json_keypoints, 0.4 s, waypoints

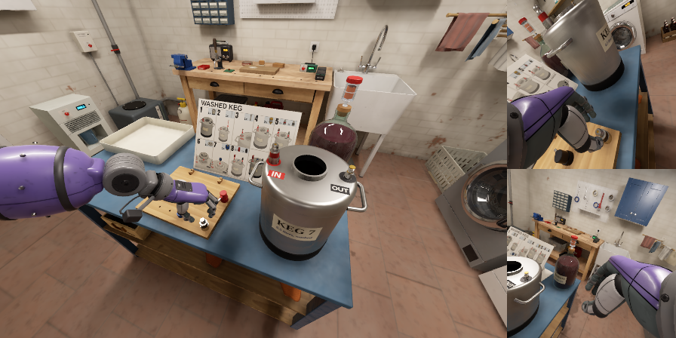R 436 -314 392, 17 32 -93, 97 10 21, 20, tips 15 29 125, 24 64 125, 6 64 125, -10 40 66. L 384 258 92, 0 0 -100, -66 75 0, 38, tips 16 -21 125, 23 -74 125, 6 -74 125, -10 -40 66. Base. Head 18 43. Camera 176 26 523, 70 23 -68, 32 -95 0
{"right": {"points": [414.9, -352.6, 503.7, 416.1, -316.2, 387.6, 455.0, -312.2, 396.2], "thumb": [15.4, 29.2, 124.6], "index": [23.7, 64.3, 125.2], "middle": [6.0, 64.3, 125.4], "ring": [-9.9, 40.3, 65.7]}, "left": {"points": [383.9, 258.1, 211.6, 365.0, 279.6, 91.5, 403.5, 236.1, 91.7], "thumb": [15.6, -20.5, 124.7], "index": [23.4, -73.6, 125.2], "middle": [5.9, -73.5, 125.4], "ring": [-10.2, -40.3, 65.6]}, "base": [0.0, 0.0, 0.000], "head": [0.322, 0.743]}

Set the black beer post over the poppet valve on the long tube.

{"right": {"points": [414.7, -352.6, 503.7, 416.0, -316.2, 387.6, 454.8, -312.3, 396.2], "thumb": [15.4, 29.0, 124.6], "index": [23.5, 64.7, 125.5], "middle": [6.0, 64.2, 125.4], "ring": [-9.9, 40.3, 65.8]}, "left": {"points": [385.6, 258.5, 159.6, 367.0, 280.0, 39.5, 405.5, 236.6, 39.8], "thumb": [15.4, -20.6, 124.7], "index": [23.3, -73.6, 125.2], "ring": [-10.2, -40.3, 65.7]}, "base": [0.1, 0.0, 0.000]}
